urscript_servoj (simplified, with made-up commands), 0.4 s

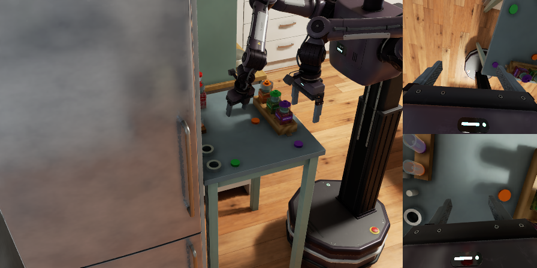R joints 110 15 -131 86 -69 14 58, 534 -171 974, 4 -26 -96, -99 -16 0, 74. L joints 145 33 -134 100 -75 41 145, 488 217 1194, 0 0 -100, 0 -100 0, 110. Torso joints 800. Base. Camera 1314 1222 2058, -32 -73 -60, -91 42 -3
right: servoj([1.9197, 0.2598, -2.2888, 1.5051, -1.2082, 0.2372, 1.0057])
right: rq_move(82)
left: servoj([2.5242, 0.5779, -2.3315, 1.7462, -1.3077, 0.7169, 2.5310])
left: rq_move(0)
set_torso([0.800])
set_base([0.000, 0.000, 0.0000])

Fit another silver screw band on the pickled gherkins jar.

right: servoj([1.8134, 0.1951, -2.2508, 1.3547, -1.1063, 0.0064, 0.3113])
set_base([0.000, 0.000, 0.0003])
